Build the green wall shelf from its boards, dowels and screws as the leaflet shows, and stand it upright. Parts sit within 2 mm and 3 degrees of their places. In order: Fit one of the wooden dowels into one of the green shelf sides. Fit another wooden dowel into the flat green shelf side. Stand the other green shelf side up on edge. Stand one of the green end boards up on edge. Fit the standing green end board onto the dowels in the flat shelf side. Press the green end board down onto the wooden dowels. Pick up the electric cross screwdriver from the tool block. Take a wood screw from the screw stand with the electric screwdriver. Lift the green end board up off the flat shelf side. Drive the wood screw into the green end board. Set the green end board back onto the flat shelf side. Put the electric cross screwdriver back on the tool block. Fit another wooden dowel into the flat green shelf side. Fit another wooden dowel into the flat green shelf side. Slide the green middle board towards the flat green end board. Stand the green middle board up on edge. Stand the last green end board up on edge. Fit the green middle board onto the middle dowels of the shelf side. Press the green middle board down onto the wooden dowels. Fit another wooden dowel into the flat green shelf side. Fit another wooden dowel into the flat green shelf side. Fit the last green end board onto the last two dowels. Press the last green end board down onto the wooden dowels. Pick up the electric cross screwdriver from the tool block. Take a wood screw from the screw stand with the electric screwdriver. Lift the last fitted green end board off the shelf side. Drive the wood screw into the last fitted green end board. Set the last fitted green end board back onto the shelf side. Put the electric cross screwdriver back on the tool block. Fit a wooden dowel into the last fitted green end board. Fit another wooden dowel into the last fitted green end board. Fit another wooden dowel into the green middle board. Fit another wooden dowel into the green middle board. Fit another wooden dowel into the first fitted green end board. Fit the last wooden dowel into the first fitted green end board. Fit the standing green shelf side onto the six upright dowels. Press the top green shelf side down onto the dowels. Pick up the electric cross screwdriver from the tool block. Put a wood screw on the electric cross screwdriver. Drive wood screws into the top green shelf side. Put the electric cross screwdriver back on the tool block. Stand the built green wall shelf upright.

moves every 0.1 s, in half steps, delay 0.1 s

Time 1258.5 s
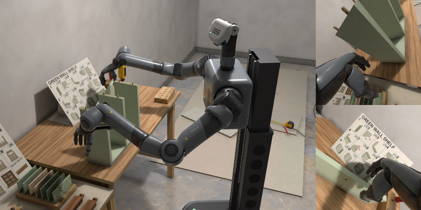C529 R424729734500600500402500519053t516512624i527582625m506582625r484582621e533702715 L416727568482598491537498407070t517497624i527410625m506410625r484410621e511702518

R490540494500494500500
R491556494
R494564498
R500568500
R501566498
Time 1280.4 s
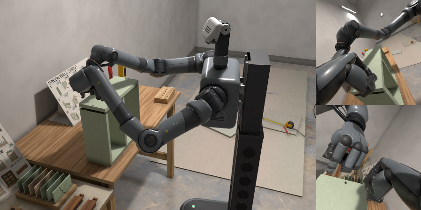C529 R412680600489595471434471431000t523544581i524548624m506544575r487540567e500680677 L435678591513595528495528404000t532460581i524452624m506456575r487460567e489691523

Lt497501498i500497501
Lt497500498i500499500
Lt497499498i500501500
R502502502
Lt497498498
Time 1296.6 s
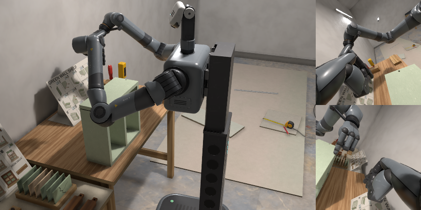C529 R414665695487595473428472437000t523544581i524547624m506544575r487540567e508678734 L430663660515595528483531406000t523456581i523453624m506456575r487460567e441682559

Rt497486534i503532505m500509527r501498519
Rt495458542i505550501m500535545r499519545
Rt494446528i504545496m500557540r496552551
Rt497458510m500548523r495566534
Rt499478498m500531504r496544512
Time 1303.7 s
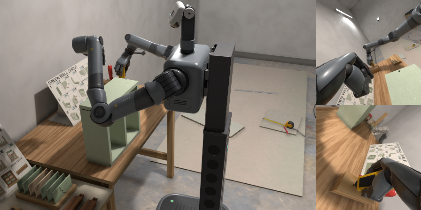C529 R441734786479597515443500418041t516517623i526570625m506579625r486562620e522683738 L430663660515595528483531406000t523456581i523453624m506456575r487460567e441682559

R500450500t507549480i497469488m500480495
R500446498t508553475i497466486m500479494r500501500
R500444498t509557471i497463484m500477493r500496498
R500448498r500494498
R500448498r500494498
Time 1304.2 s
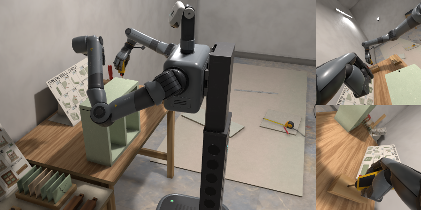C529 R441722786479597515443500418041t516517623i526571625m506579625r486565620e523680739 L430663660515595528483531406000t523456581i523453624m506456575r487460567e441682559

R504448496t509557470r500498500e511480511
R527460486500504500500r499504501
R554478470500506500500i497463483r499506502
R575494457500508500500r499503501
R588502450500508500500r500494498
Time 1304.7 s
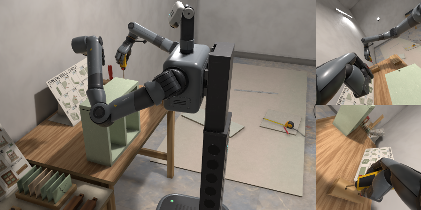C529 R448712781479597516441500419041t516517623i526571625m506579625r486567621e540681741 L430663660515595528483531406000t523456581i523453624m506456575r487460567e441682559

R592508446498508500500
R594508446498508500500
R592510448498508500500r499504502
R592510448498510500500
R594510448498510500500r499506502
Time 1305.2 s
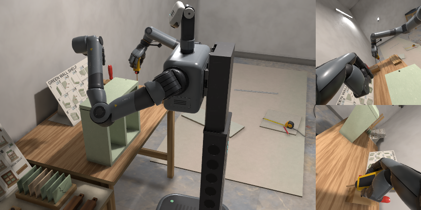C529 R472715767480596517434500425041t516517623i526571625m506579625r486563620e570689733 L430663660515595528483531406000t523456581i523453624m506456575r487460567e441682559

R594508448498508498500r500501500
R588508452500508498500t510557471r500496499
R579508457500508500500r501492497
R564506466498506500500r500495498
R548504475498504498500r500504501
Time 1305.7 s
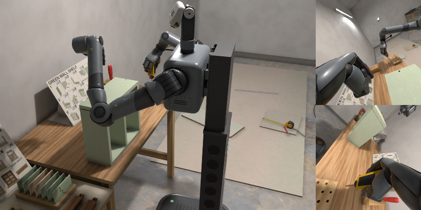C529 R495717754481596519428500430039t517519623i526571625m506577625r486561619e589694716 L430663660515595528483531406000t523456581i523453624m506456575r487460567e441682559

R525502488i497462483r499508503
Rt509555471i497463483r500502501
Rr500496499
hold
R502500498r500499500
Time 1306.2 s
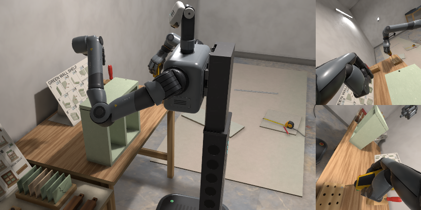C529 R499717752482597519428500431039t517519623i526571625m506577625r486563620e592694714 L430663660515595528483531406000t523456581i523453624m506456575r487460567e441682559

R502510498502500500500r500504501
R500522498504500500500
R500522498
R500518498502502500500r500497499
R500512500r500494498
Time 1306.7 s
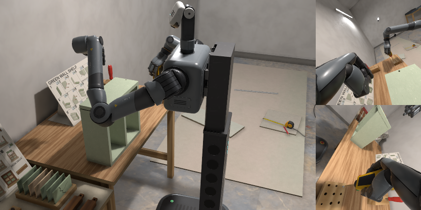C529 R499722751483596521427502431039t517519623i526571625m506577625r486566621e592695712 L430663660515595528483531406000t523456581i523453624m506456575r487460567e441682559

R500508498
R500508500r500501500
R500508500r500505502
R502510500
R502514500r500501500
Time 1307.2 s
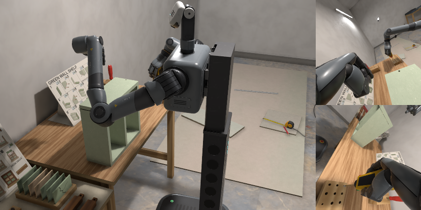C529 R499724751482596521427502432038t516519623i526571625m506577625r486564621e592696711 L430663659515595528483531406000t523456581i523453624m506456575r487460567e441682559

hold
hold
Rr500496499
hold
R500510502
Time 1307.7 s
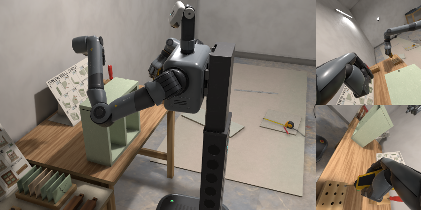C529 R499724751482596521427502432038t516519623i526571625m506577625r486563620e593696711 L430663659515595528483531406000t523456581i523453624m506456575r487460567e441682559

Rm500478492r500504501
Ri497462483r499507502
hold
Ri497463483r500496499
Rr501491497
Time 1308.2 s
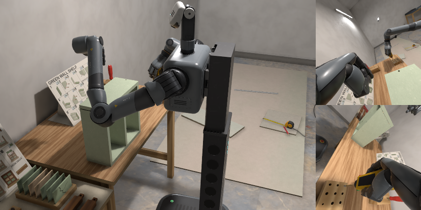C529 R499725751482596521427502432038t516519623i526571625m506577625r486567621e592696711 L430663659515595528483531406000t523456581i523453624m506456575r487460567e441682559

hold
Rr500504501
Rt510556471i497462483r499510503
hold
R500506500r500497499
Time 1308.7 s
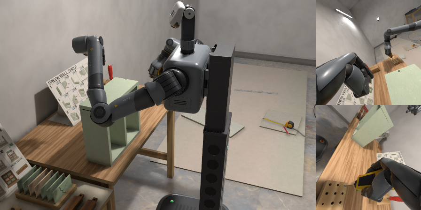C529 R499724751482596522427502432038t516519623i526571625m506577625r486567621e592696711 L430663659515595528483531406000t523456581i523453624m506456575r487460567e441682559

R500496500t511555471i497463483r501490497
R500486500
R500476500m500479492r500501500
R500470498t508555471r499507502
R500470498
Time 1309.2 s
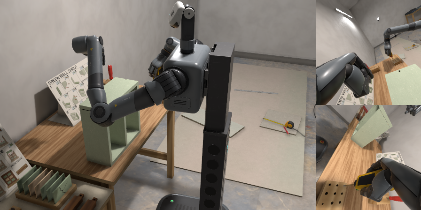C529 R499722752483596521427502432038t519519623i526571625m506577625r486561619e592695712 L430663660515595528483531406000t523456581i523453624m506456575r487460567e441682559

R500470498r500501500
R500470500r500494498
R500466500
R502460498
R502464498r500503501
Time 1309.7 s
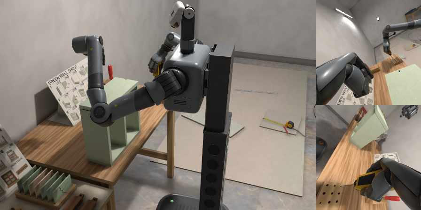C529 R499713751483596521427502432038t518519623i526571625m506577625r486560619e592694714 L430663660515595528483531406000t523456581i523453624m506456575r487460567e441682559

R500480498r499506502
hold
Rr500499500
Rr500495499
R494496496
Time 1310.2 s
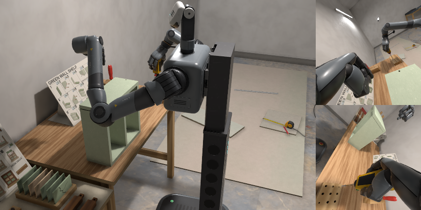C529 R499710751483596521427502432038t518519623i526571625m506577625r486564620e591693715 L430663660515595528483531406000t523456581i523453624m506456575r487460567e441682559

R475490486t507555471r500502501
R452484475500502500500r500506501
R430480463500504500500
R415476456502506500500
R407474451502506500500t508555472r501492498
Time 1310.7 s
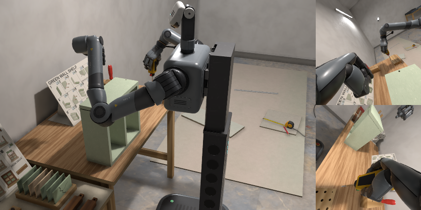C529 R487707746484596521426502433038t517519623i526571625m506577625r486566621e584691723 L430663660515595528483531406000t523456581i523453624m506456575r487460567e441682559

R405472449500506500500
R405472449500506502500
R405472449500506502500r499506502
R407474451500508502500
R413476456502514502500
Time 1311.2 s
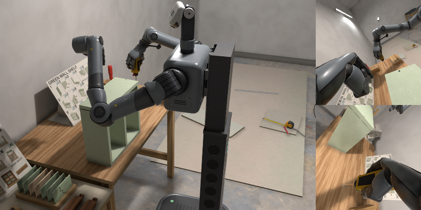C529 R461701733486596522422503437038t517519623i526571625m506577625r486562620e566682737 L430663660515595528483530406000t523456581i523453624m506456575r487460567e441682559

R421480460502520504500
R430484463500528504500r500498499
R438490468500534502500r500496499
R444496470500536502500
R450506474500538504500
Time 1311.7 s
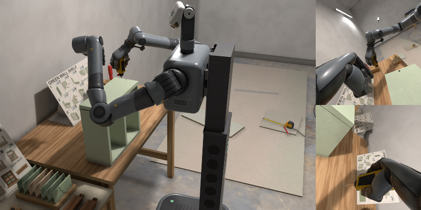C529 R442697724492596526409504458038t517519623i526571625m506577625r486564620e548675743 L430663660515595528483530406000t523456581i523453624m506456575r487460567e441682559

R456516477500538502500r500504501
R461522479500536502500
R469518482502528502500
R479500485r500498499
R489474487500496502500r500494498
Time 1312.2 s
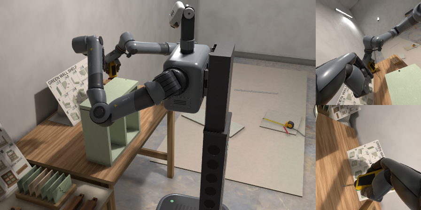C529 R431702719500596528401504486038t517519623i526571625m506577625r486567621e535679742 L430663660515595528483531406000t523456581i523453624m506456575r487460567e441682559

R499448490500478500500
R505430492500466500500r500498500
R506424494500462500500r500504501
R507426492498462500500
R507426492498462500500
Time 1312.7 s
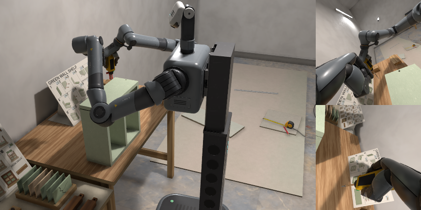C529 R431687717492596527407503463038t517519623i526571625m506577625r486564620e533672744 L430663660515595528483531406000t523456581i523453624m506456575r487460567e441682559

R505424492500462500500r500497499
R504426494500462500500r500494498
R506426494500462500500
R506426494498462498500r500501501
R507424492498462498500m500478492r500505502
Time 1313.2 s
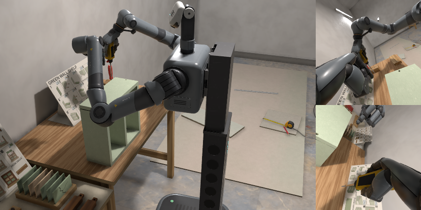C529 R432668715483596522426503432038t517519623i526571625m506577625r486560619e527666744 L430663660515595528483531406000t523456581i523453624m506456575r487460567e441682559

R505426492500462500500
R507428490500462500500
R509430487500462500500
R513432481500462500500m500479492r500498499
R516436473500462500500e467462490
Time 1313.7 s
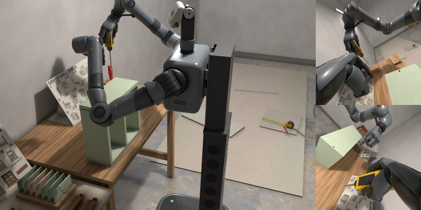C529 R433649712477596515455503410038t517519623i526571625m506577625r486565621e516658742 L430663660515595528483531406000t523456581i523453624m506456575r487460567e441682559

R520440467500462498500e476452492 Le500500500
R523446461500464498500e482448493
R525456458500464500500e494456496
R527466452498462500500e496460496
R530476446498462500500e490474493
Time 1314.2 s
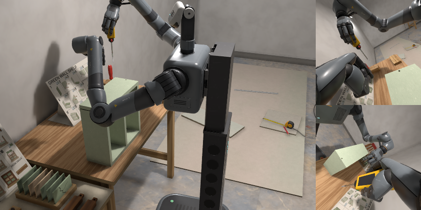C529 R438635702473596506490503401038t517519623i526571625m506577625r486563620e512646740 L430663660515595528483531406000t523456581i523453624m506456575r487460567e441682559

R532486442500462500500e483490491
R532494438500462498500
R532494438498462498500
R534496438500462500500
R534496438500462500500
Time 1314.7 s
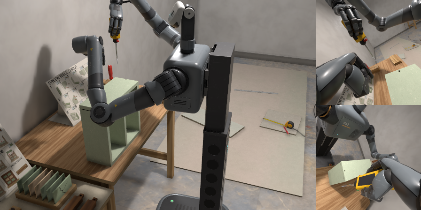C529 R447632685474596495526502403038t517519623i526571625m506577625r486563620e505645737 L430663660515595528483531406000t523456581i523453624m506456575r487460567e441682559

R535496436500462500500
R532496438498462498500
R528500444498466498500
R521508457500474500500
R516518473500484500500
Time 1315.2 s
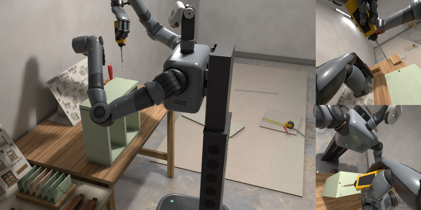C529 R455632669477596487556502417038t517519623i526571625m506577625r486563620e496646732 L430663660515595528483531406000t523456581i523453624m506456575r487460567e441682559

R509530489
R504532496498498500500e509516509
R502520500
R500504500500500500500
hold
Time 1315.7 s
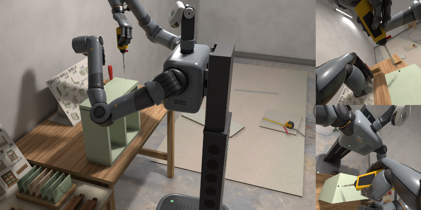C529 R456639666477596485560502420038t517519623i526571625m506577625r486563620e498650733 L430663660515595528483531406000t523456581i523453624m506456575r487460567e441682559

hold
hold
R508510505
R512522507
R510516505
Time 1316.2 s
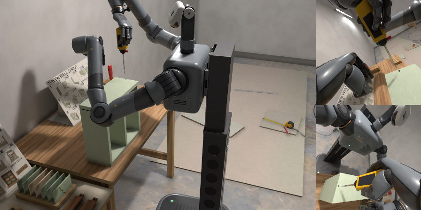C529 R457641667478596485560502420038t517519623i526571625m506577625r486563620e499652734 L430663660515595528483531406000t523456581i523453624m506456575r487460567e441682559

R504504502
hold
hold
R500502498
R500506500
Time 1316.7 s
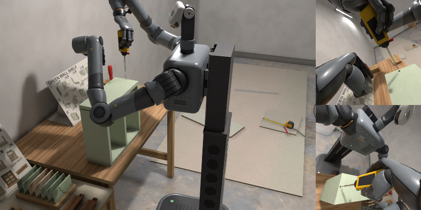C529 R457642667477596485560502420038t517519623i526571625m506577625r486563620e500652734 L430663660515595528483531406000t523456581i523453624m506456575r487460567e441682559

R500508500
R500506500
hold
hold
R502498498
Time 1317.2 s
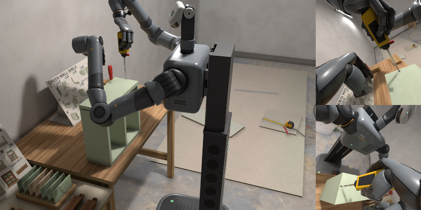C529 R457644667477596485560502420038t517519623i526571625m506577625r486563620e500653734 L430663660515595528483531406000t523456581i523453624m506456575r487460567e441682559

hold
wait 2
R502500500
R502502500
R502504500
R502504500
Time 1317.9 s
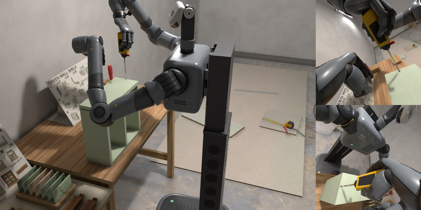C529 R457645667478596485560502420038t517519623i526571625m506577625r486563620e501654735 L430663660515595528483531406000t523456581i523453624m506456575r487460567e441682559

R502506500
R502506500
hold
hold
hold
R500502498
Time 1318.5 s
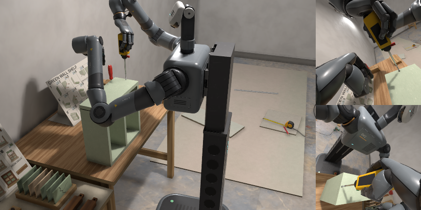C529 R457647667477596485560502420038t517519623i526571625m506577625r486563620e501655735 L430663660515595528483531406000t523456581i523453624m506456575r487460567e441682559

R500504498
R500504500
hold
R502498500
hold
hold
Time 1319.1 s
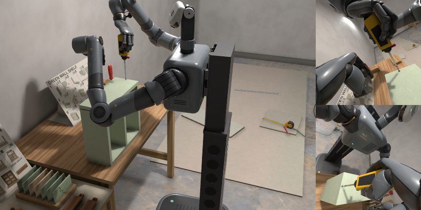C529 R457648667477596485560502420038t517519623i526571625m506577625r486563620e501656735 L430663660515595528483531406000t523456581i523453624m506456575r487460567e441682559

hold
R500502500
R500504500
R502506500
R502508500
R502506500
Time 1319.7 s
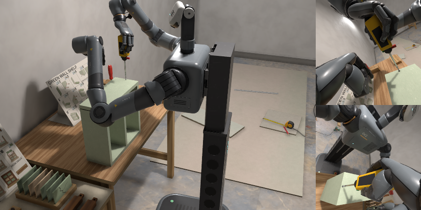C529 R457649667477596485560502420038t517519623i526571625m506577625r486563620e502657735 L430663660515595528483531406000t523456581i523453624m506456575r487460567e441682559

R500504500
R500504498
R500504498
R500502498
R502502500
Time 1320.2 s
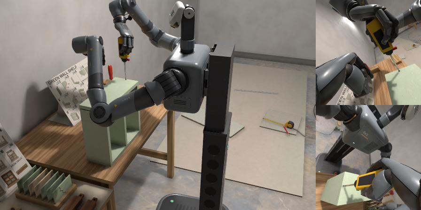C529 R457651667477596485560502420038t517519623i526571625m506577625r486563620e502657736 L430663660515595528483531406000t523456581i523453624m506456575r487460567e441682559

R502502500
hold
R500504500
hold
hold
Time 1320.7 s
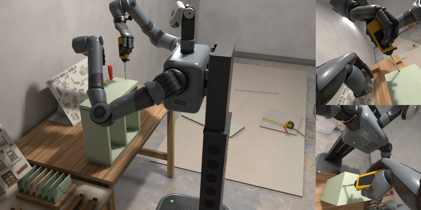C529 R457651667477596485560502420038t516519623i526571625m506577625r486563620e502658736 L430663660515595528483531406000t523456581i523453624m506456575r487460567e441682559

R498506500
hold
hold
R498508500
hold
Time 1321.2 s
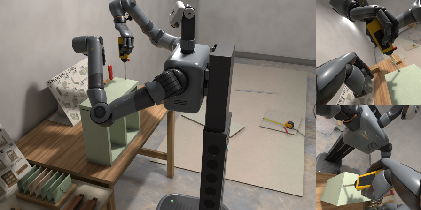C529 R457651667477596485561502420038t516519623i526571625m506577625r486563620e502658736 L430663660515595528483531406000t523456581i523453624m506456575r487460567e441682559

R500508500
R498510500t511555472m500478491r500499500
hold
R498510500
Rr500502500
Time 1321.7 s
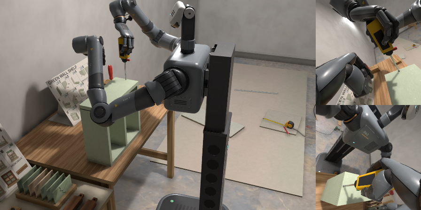C529 R458651667477596485561502420038t516519623i526571625m506577624r486562620e502658736 L430663660515595528483531406000t523456581i523453624m506456575r487460567e441682559

R498512500
hold
Rm500478492r500496499
R498512500r500494499
hold
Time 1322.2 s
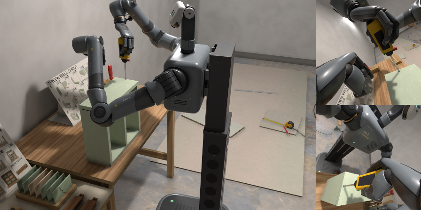C529 R458652667477596485561503421038t516519623i526571625m506577625r486561619e503658736 L430663660515595528483531406000t523456581i523453624m506456575r487460567e441682559

R498512500r500505502
R498514500r499509502
hold
R496514500r500499500
Rr501492497
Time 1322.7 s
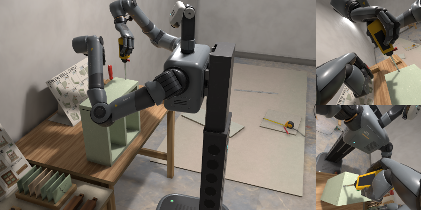C529 R458652667477596485561503421038t516519623i526571625m506577625r486567621e503658736 L430663660515595528483531406000t523456581i523453624m506456575r487460567e441682559

R496514500
Rr500499500
R498516500i497462483r500505502
hold
hold
